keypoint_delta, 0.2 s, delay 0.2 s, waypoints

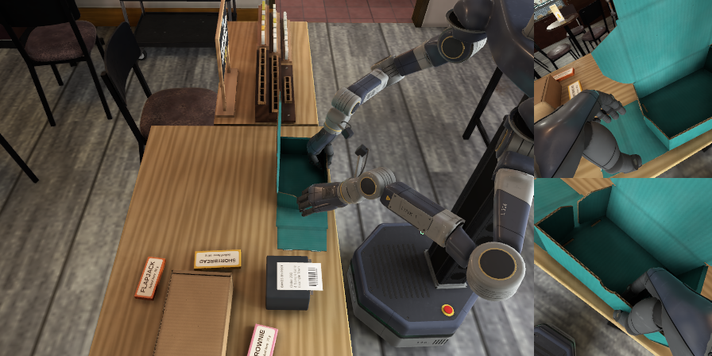R 193 1023 921, 29 95 -13, -95 27 -15, 0, tips 16 40 124, 21 54 126, 3 51 124, -12 48 122, -28 50 109. L 151 934 705, 3 95 31, 100 0 -10, 68, tips 15 -5 125, 21 -88 125, 4 -88 125, -12 -89 121, -28 -90 108. Base. Camera 1843, 0 76 65, 100 0 0

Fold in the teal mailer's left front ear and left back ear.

R498500500500500500500500500t505538477i498475487m501493496r501496497l500500500 L500500500504500500496500500t500500500i500500500m500500500r500500500l500500501 B500500500
